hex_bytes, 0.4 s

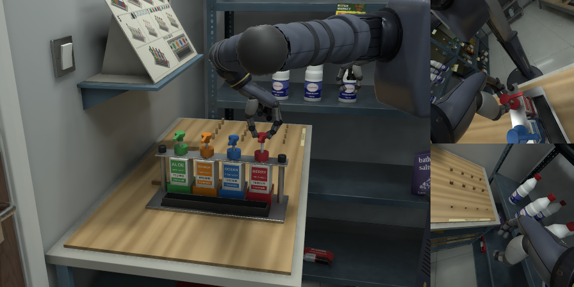R 479 409 1629, 0 100 0, -61 0 79, 38, tips 15 20 124, 24 73 125, 6 73 125, -10 40 66, -22 39 60. L 118 398 1130, -2 100 -4, -100 -2 2, 19, tips 15 -29 124, 23 -63 125, 7 -62 124, -10 -43 56, -22 -42 51. Base. Camera 610, 0 35 94, 100 1 0

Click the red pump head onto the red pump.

8008008008008008009AF8008008008008008008008008008008008008008008007FE80082A800800800F50800800800800800800800800800800800800800800800800800800
